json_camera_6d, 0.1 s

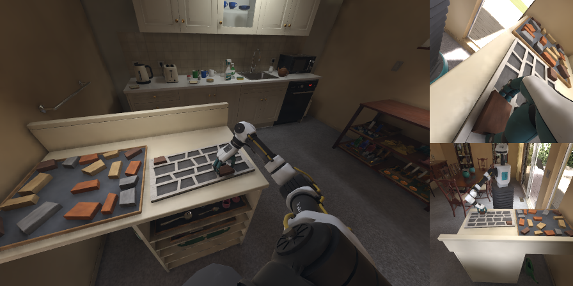R 51 131 729, -3 79 61, -92 22 -33, 64, tips 14 6 124, 23 87 126, 7 83 126, -10 43 56, -22 42 51. Base. Head -38 36. Camera 1463, 2 -79 -61
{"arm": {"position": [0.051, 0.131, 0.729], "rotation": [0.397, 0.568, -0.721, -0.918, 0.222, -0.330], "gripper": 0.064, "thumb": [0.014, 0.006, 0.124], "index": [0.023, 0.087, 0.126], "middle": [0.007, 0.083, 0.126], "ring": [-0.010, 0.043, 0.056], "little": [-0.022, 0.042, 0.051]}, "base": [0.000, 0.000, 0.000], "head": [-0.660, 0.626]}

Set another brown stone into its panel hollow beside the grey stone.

{"arm": {"position": [0.051, 0.131, 0.728], "rotation": [0.397, 0.569, -0.721, -0.918, 0.223, -0.329], "gripper": 0.070, "thumb": [0.014, 0.002, 0.124], "index": [0.023, 0.091, 0.126], "middle": [0.007, 0.087, 0.126], "ring": [-0.010, 0.043, 0.056], "little": [-0.021, 0.042, 0.051]}, "base": [0.000, 0.000, 0.000], "head": [-0.658, 0.626]}
